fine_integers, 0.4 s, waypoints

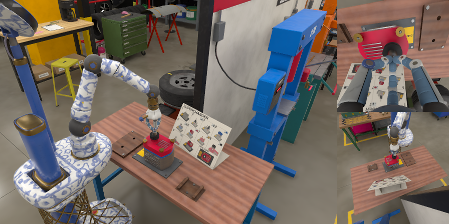R 385 -232 245, 1 0 -100, 61 79 0, 3, tips 0 -10 146, 7 4 145, -9 4 146. Base. Camera -460 -997 1124, 66 51 -55, 62 -79 0
38471,-23158,24535,10198,29659,46,253,0,-987,14648,738,394,14546,-851,434,14619,0,0,0

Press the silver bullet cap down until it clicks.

38446,-23243,24759,9981,29758,0,3573,0,-2556,14649,2287,1358,14711,-2311,1404,14690,-6,8,-1
